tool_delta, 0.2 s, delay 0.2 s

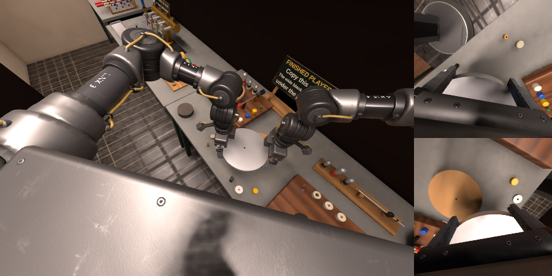R 250 579 249, -8 100 2, -26 -1 -96, 110. L 71 581 296, 8 100 -3, 25 1 97, 110. Base. Camera 752, 0 87 49, 100 0 0

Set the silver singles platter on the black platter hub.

R494503497500495499500 L485497496500496501500 B500500399
